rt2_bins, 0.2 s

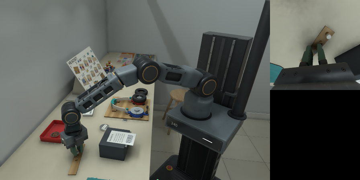R 597 -275 23, -1 0 -100, -100 7 1, 17. Base. Camera 898 312 621, -67 -59 -44, -67 74 3

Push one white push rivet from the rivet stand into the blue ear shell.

0 128 128 127 127 127 128 250 128 128 128
